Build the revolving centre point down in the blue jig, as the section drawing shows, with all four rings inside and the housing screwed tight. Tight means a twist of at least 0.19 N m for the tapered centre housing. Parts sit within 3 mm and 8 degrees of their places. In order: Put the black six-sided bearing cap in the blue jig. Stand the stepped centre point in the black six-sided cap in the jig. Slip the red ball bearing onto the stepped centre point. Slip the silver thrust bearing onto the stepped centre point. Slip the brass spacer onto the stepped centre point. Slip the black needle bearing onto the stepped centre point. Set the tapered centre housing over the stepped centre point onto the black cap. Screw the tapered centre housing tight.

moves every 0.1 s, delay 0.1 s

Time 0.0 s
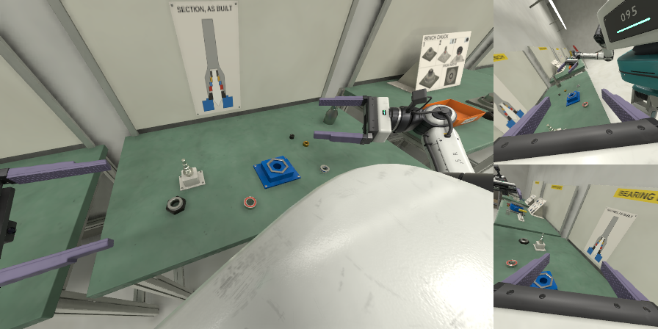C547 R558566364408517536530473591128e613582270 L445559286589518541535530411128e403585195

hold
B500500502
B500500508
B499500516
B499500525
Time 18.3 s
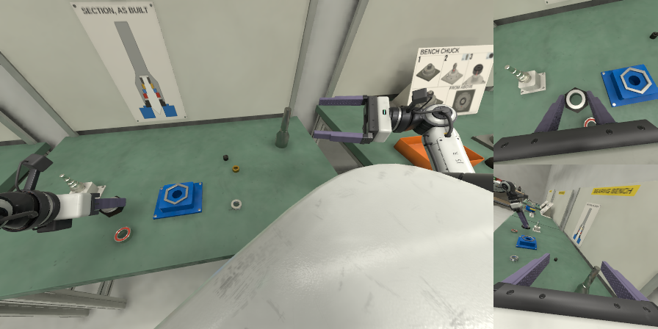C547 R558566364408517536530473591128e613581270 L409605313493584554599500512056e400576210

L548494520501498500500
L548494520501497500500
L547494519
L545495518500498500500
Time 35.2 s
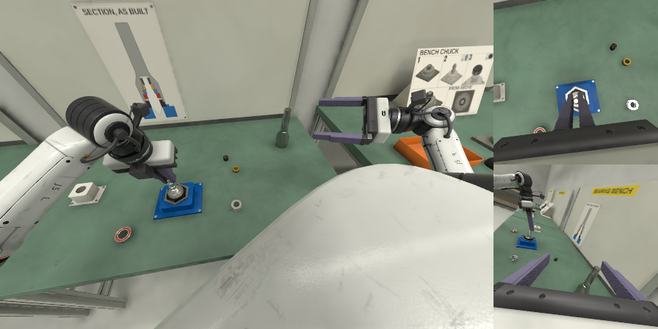C547 R558567364408517536530473591128e613582270 L446596326496594533599500514011e413557242

L500500500500500500540
L500501500500500500535
hold
hold
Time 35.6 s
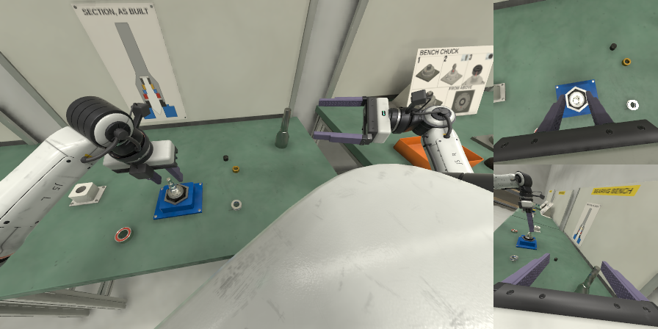C547 R558567364408517536530473591128e613582270 L446596326496594533599500514061e413557242

hold
L500499500
L500494500
L500487499
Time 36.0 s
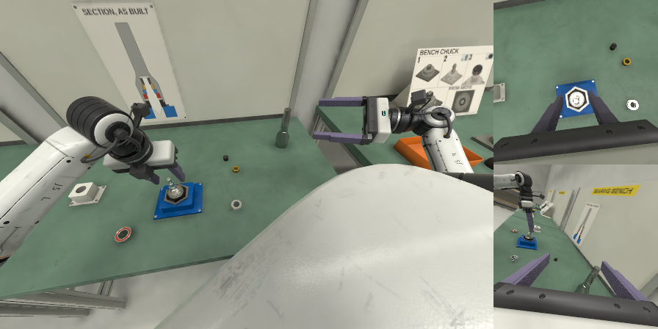C547 R558567364408517536530473591128e613582270 L446595326496594533599500514063e413557242

L499483497501498500500
L498484493502497501500
L497492485502496501500
L495503478502495500500
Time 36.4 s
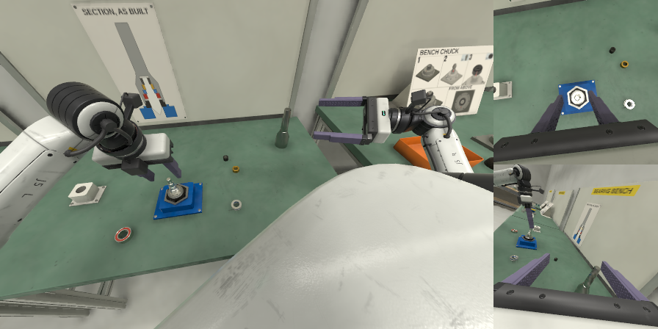C547 R558567364408517535530473591128e613582270 L445589322493593535598500518063e411555241

L488514471503495501500
L480520466504494501500
L473523467504493501500e480523460
L468523471503493501500
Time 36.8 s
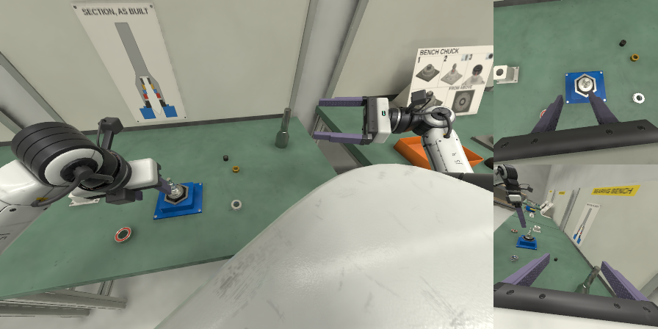C547 R558566364408517535530473591128e613582270 L437597309489591540596500527063e402564227

L464523475503493501500
L461523478504493501500
L463522481503494501500
L466519484503495501500
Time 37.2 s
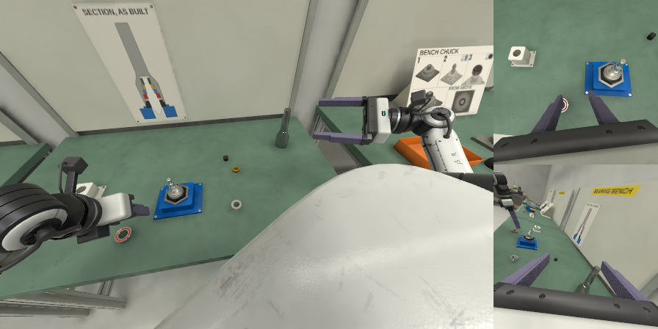C547 R558567364408517535530473591128e613582270 L421607299483588544593500537063e395569208

L475514488502496501500
L484509492501497501500
L492504496
hold
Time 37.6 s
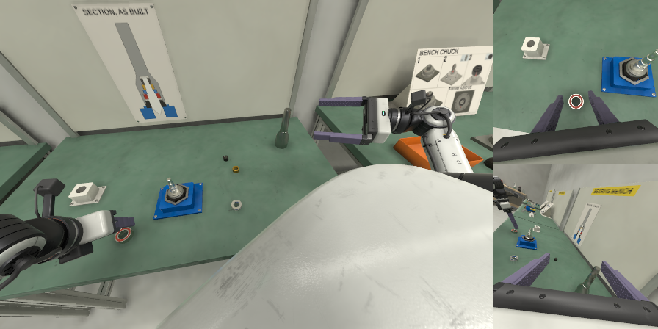C547 R558567364408517536530473591128e613582270 L413611295480587545591500541063e394570199

hold
hold
L501505501
L501511502
L501516502
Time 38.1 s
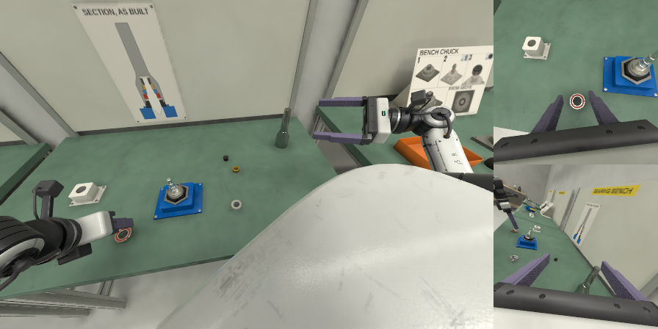C547 R558567364408517536530473591128e613582270 L413613295480587545591500541063e394571199

L501519501
L501516500
L500511499
L499505500
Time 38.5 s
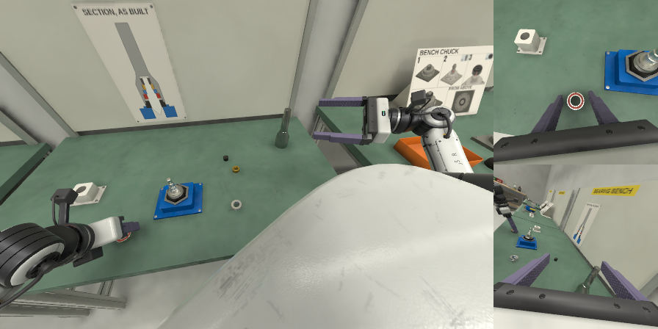C547 R558567364408517536530473591128e613582270 L413620296480587545591500541063e395574198

hold
L500500500
hold
L500500500500500500460
L500500500500500500460
L500500500500500500460
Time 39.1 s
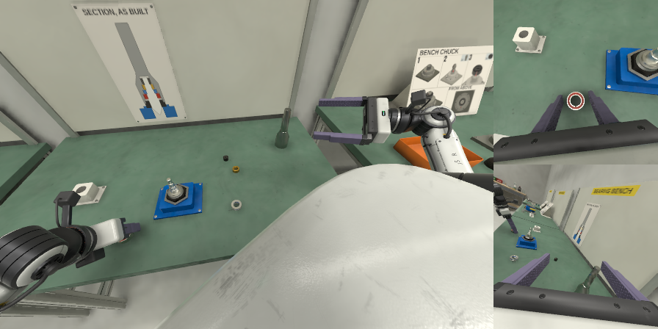C547 R558567364408517536530473591128e613582270 L413621296480587545591500541063e396574198

hold
L500500500500500500460
L500500500500500500490
L500499500500500500490
L501492500500501500490
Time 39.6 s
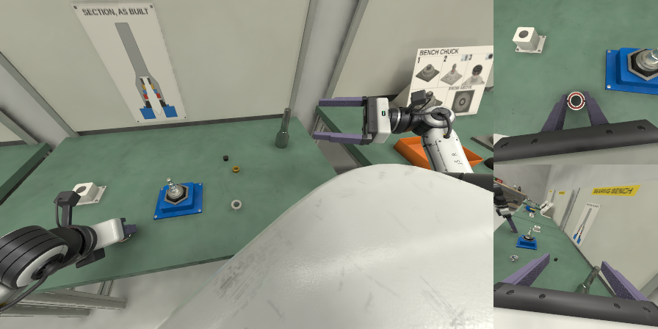C547 R558567364408517536530473591128e613582270 L413620296480587545591500541041e396574198

L502482502501503500500
L507469507500505500500
L514461513500506500500
L522462520500507500500
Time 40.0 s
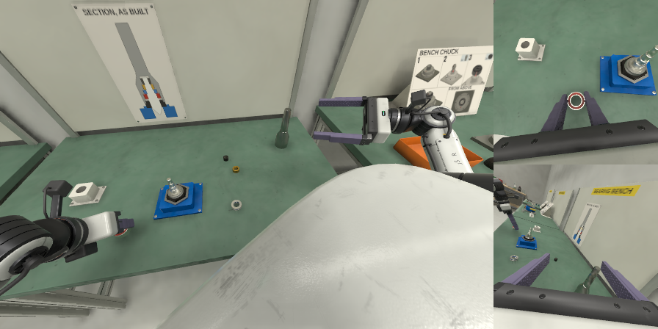C547 R558567364408517536530473591128e613582270 L416608299483587546594500535041e394570203

L529467526500508500500
L533471530500508500500
L534473532500507500500
L534474532501507500500
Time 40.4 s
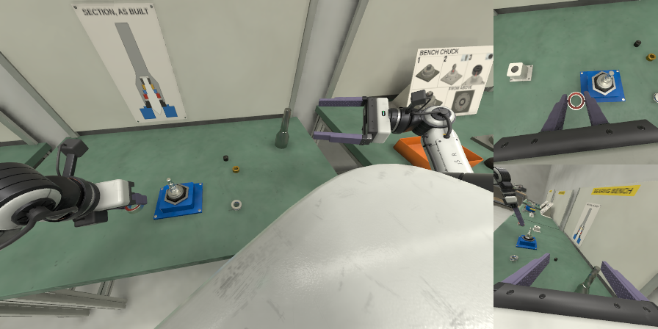C547 R558567364408517536530473591128e613582270 L430595311489587547597500524041e399564221

L534475531501507500500
L531479528501506500500
L526485524501506500500
L517495516501505500500
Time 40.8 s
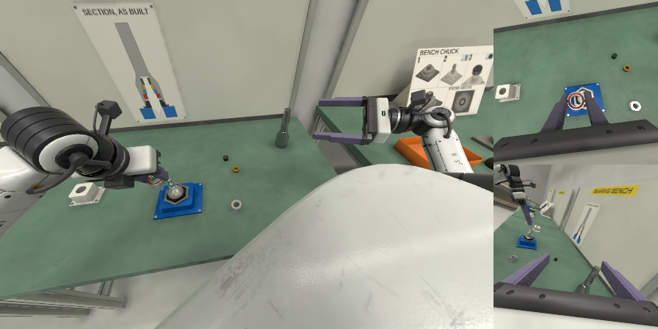C547 R558567364408517536530473591128e613582270 L443586323493587549599500514041e406558235

L509504509500503500500
L504511503500502499500
L501515501
L500516500501500500500
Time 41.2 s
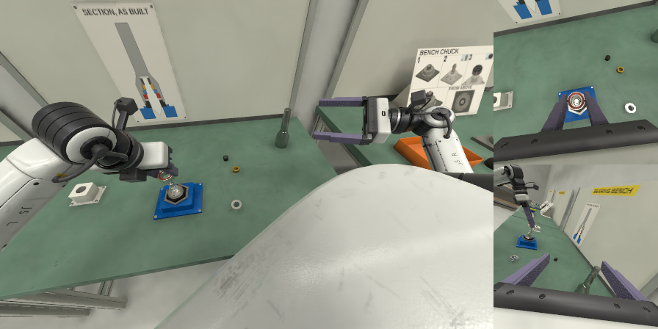C547 R558567364408517536530473591128e613582270 L446590326495587549599499511041e408559236

L500516500
L500514500
L500511499
L500507499
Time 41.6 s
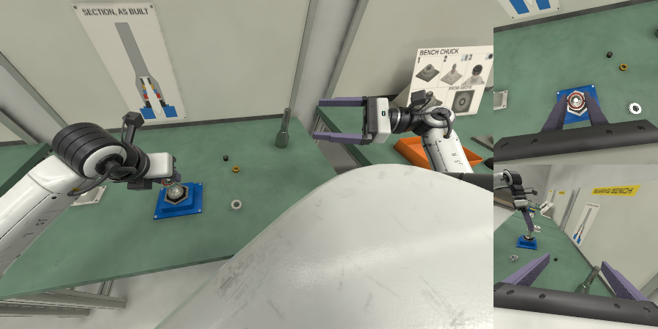C547 R558567364408517536530473591128e613582270 L446597325495587549599500511041e408563235

L500502500
hold
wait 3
L500501501
L500502501
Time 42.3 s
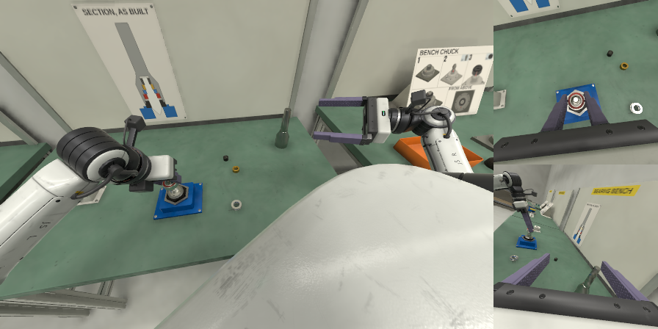C547 R558567364408517536530473591128e613582270 L446597326495587549599500511041e408563234

L500504501
L500505500
L500505500
L500505500
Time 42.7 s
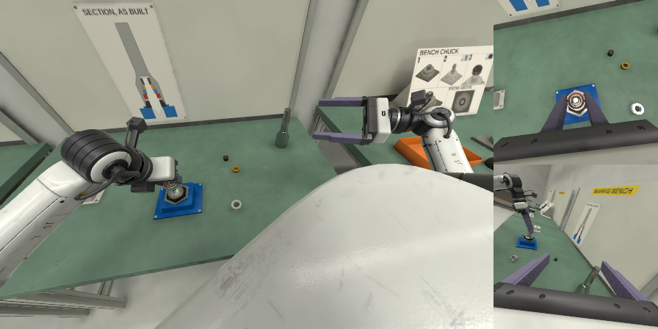C547 R558567364408517536530473591128e613582270 L446599326495587549599500511041e408564234

L500505500
L500506500
L500506500
L500506500
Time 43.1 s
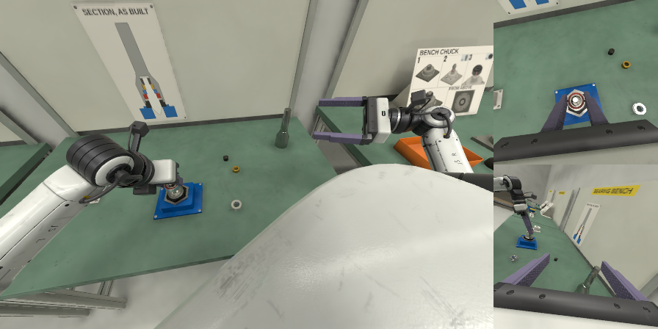C547 R558567364408517536530473591128e613582270 L446601326495587549599499511041e408565234

L500506500
L500508500
L500506500
L500504500500500500500
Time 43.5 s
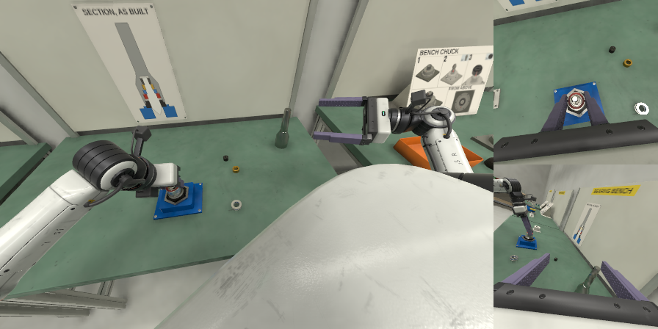C547 R558567364408517536530473591128e613582270 L446604326495587549599500511041e408566233

hold
L500501500
hold
hold
L500500500500500500516
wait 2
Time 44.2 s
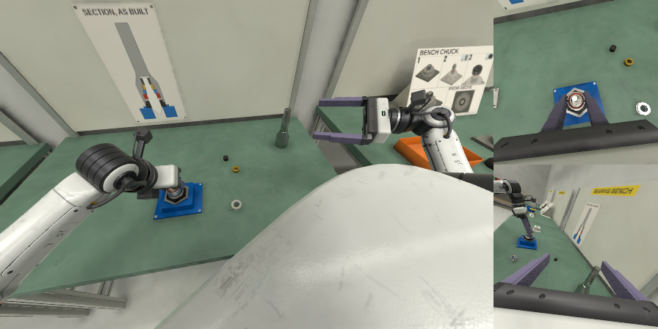C547 R558567364408517536530473591128e613582270 L446605326495587549599500511041e408566233

hold
hold
hold
L500496500
L500488500
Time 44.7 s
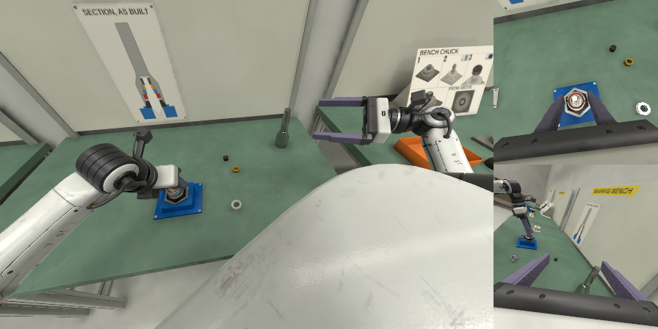C547 R558567364408517536530473591128e613582270 L446604326495587549599500511057e408566233

L500478500
L500470500
L502470501500501500500
L505474503500503500500
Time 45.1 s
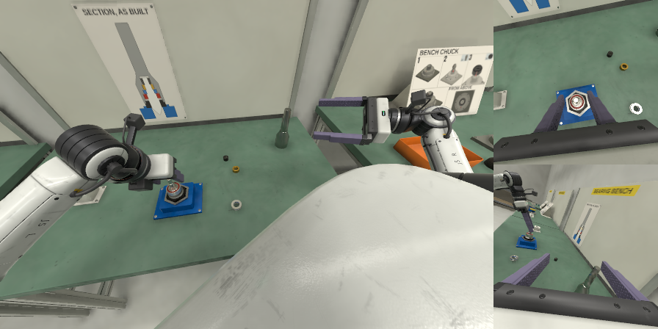C547 R558567364408517536530473591128e613582270 L446593326495587549599500510057e408561236

L512485506500505500500
L520498510500506500500
L530510511500506500500
L540518509501507500500
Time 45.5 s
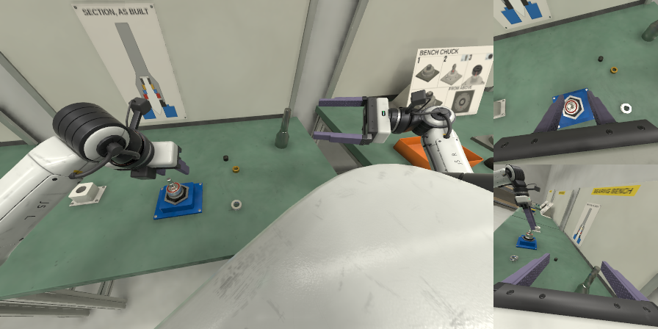C547 R558567364408517536530473591128e613582270 L454591330499587549600500502057e412559241

L547522503501509500500
L548524496501509500500
L548524490501509500500
L547524485501509500500
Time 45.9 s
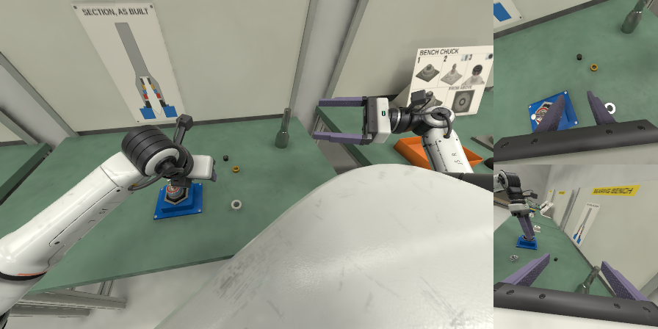C547 R558567364408517536530473591128e613582270 L475601329506586550599500489057e420564244

L544522483501509499500e515518500
L540521483501508499500
L533517486500506500500
L522512491500504500500
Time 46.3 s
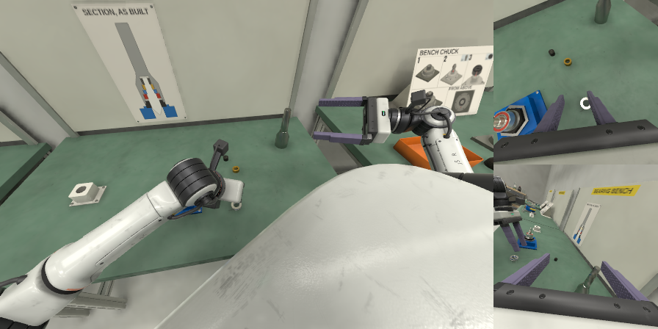C547 R558567364408517536530473591128e613582270 L492610322511586550597500478057e426571245

L512506495
L504502498
L501501499
hold
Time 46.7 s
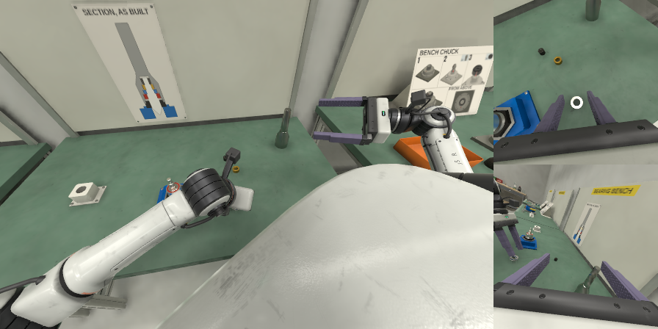C547 R558567364408517536530473591128e613582270 L495612320512586550597500476057e427572245

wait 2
L499504500
L499509500500501500500
L499515500
L499518500
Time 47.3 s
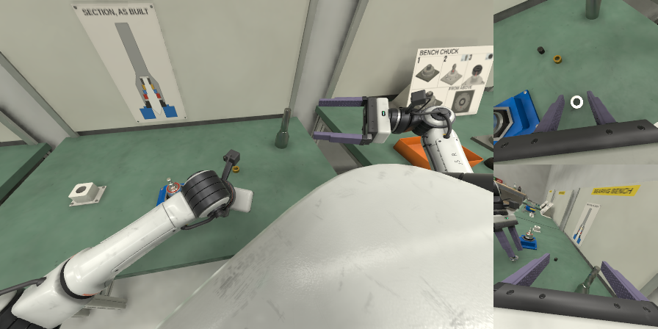C547 R558567364408517536530473591128e613582270 L495615320513586550597500475057e427573243

L500515500
L500510500
hold
L500501500
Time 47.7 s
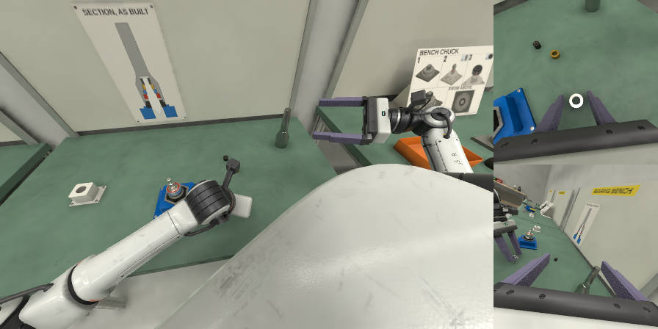C547 R558567364408517536530473591128e613582270 L495620320513586550597500475057e427575242

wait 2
L500500500500500500460
L500500500500500500460
L500500500500500500460
hold
L500500500500500500460
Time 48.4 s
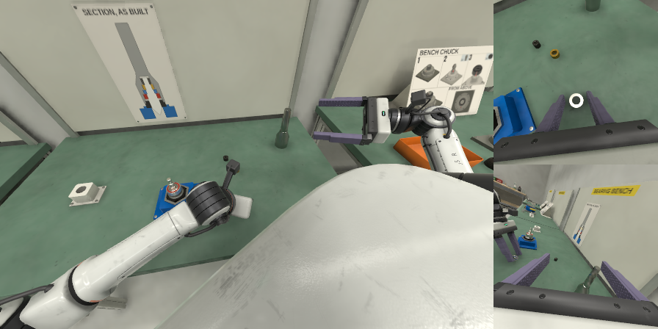C547 R558567364408517536530473591128e613582270 L495621320513586550597500475034e427575242

L500500500500500500466
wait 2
L499495500500499500500
L499488500500498500500
L495477501500496500500
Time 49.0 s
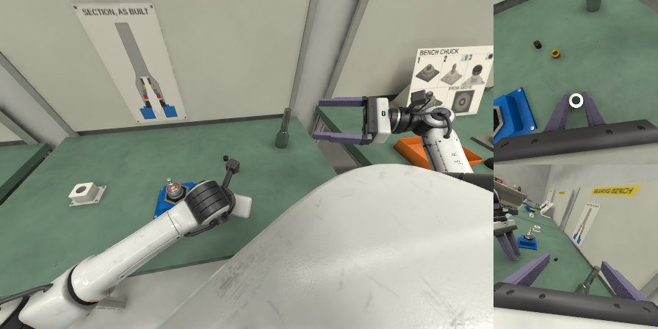C547 R558567364408517536530473591128e613582270 L495618320512586550597500477034e427574243

L487466502500494500500
L477463502500493500500
L467466503499492500500
L460471504500492500500
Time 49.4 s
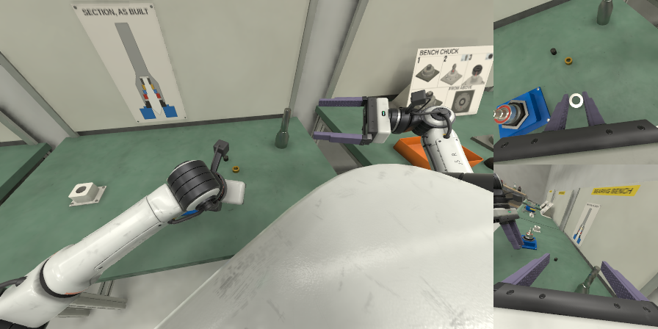C547 R558567364408517535530473591128e613582270 L485603321507586551599499487034e423568244

L456475505500492500500
L454477505500492500500
L453476505500493501500
L454477505500493501500
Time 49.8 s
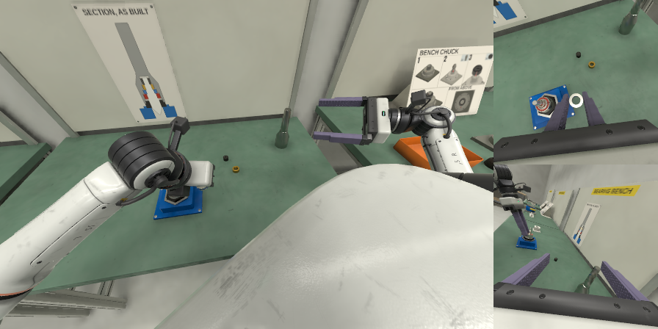C547 R558567364408517535530473591128e613582270 L466593323502586552600500498034e414562240

L455478505500492500500
L460482504500493500500
L468489503500494500500
L479498502500495501500
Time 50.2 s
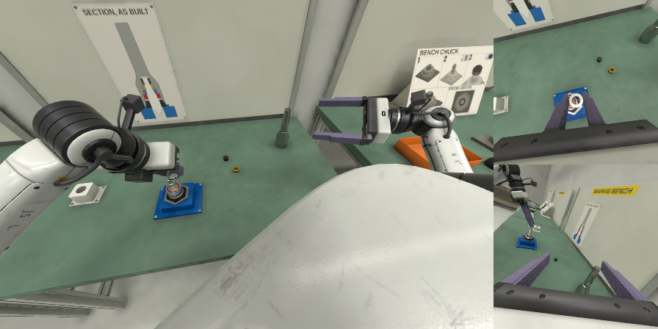C547 R558567364408517536530473591128e613582270 L449585325497586551600499508034e408558237

L489507501500497501500
L496513501
L499516500
L500515500e502511496
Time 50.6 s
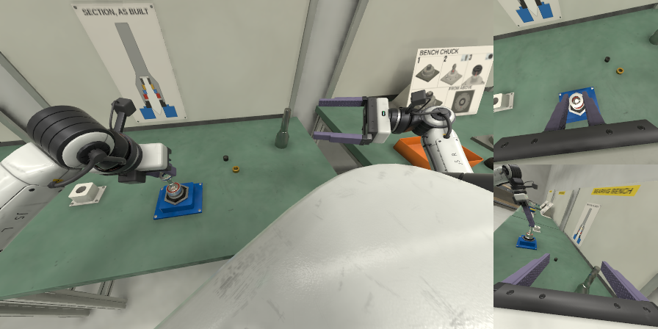C547 R558567364408517536530473591128e613582270 L445590325495586551599500511034e407560235

L501513500
L501509500
R500500500
hold
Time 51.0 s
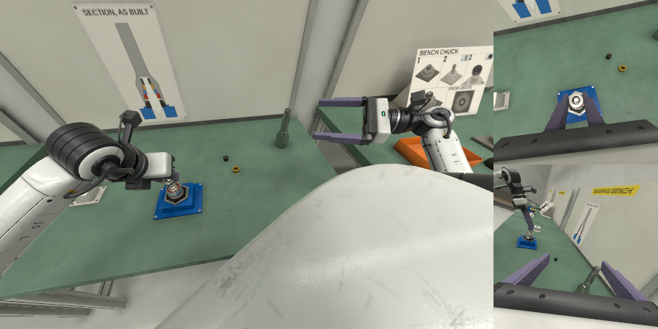C547 R558567364408517536530473591128e613582270 L446594325495586551599500511034e408563234

hold
L500500500
L500501501
L500503502
L500504501
L500505500
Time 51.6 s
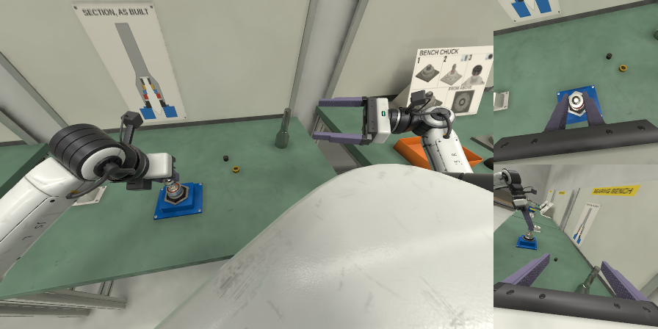C547 R558567364408517536530473591128e613582270 L446595326495586551599500511034e408563234

L500505500
L500505500
L500506500
L500506500
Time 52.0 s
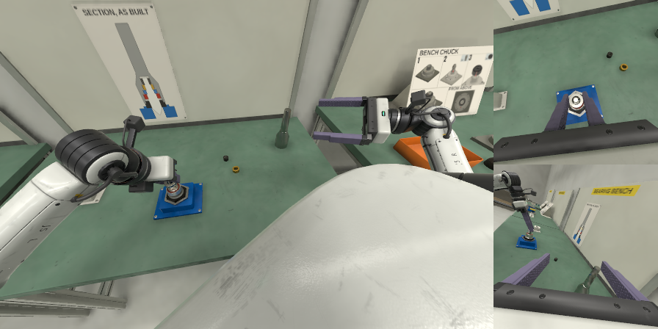C547 R558567364408517536530473591128e613582270 L446597326495586551599500511034e408564234

L500506500
L500505500
L500505500
L500505500
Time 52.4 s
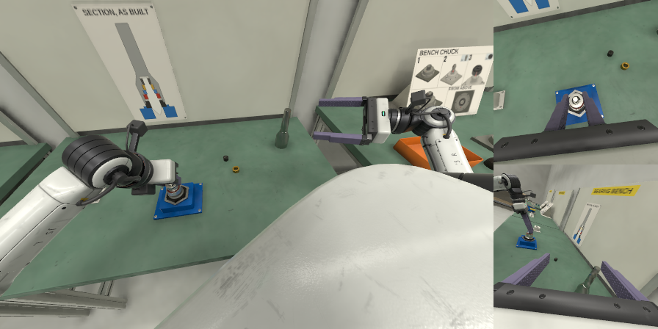C547 R558567364408517536530473591128e613582270 L446599326495586551599500511034e408565233

L500506500
L500504500
hold
hold
